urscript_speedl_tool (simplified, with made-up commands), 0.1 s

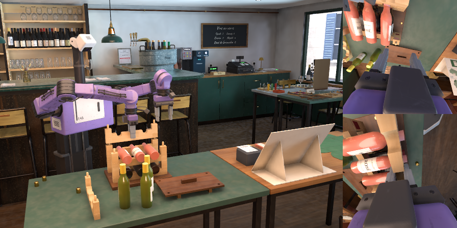R -225 494 1668, 0 100 0, -36 0 93, 24. L -46 385 1607, 0 100 0, 93 0 36, 61. Base. Camera 1507, 0 22 98, 100 2 0

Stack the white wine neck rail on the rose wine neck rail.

right: speedl(in_tool([0.001, 0.001, 0.013, 0.01, -0.04, -0.01]), a=5)
right: rq_move(255)
left: speedl(in_tool([0.000, 0.000, 0.000, 0.00, 0.00, 0.00]), a=5)
left: rq_move(91)
set_base([0.000, 0.000, 0.00])
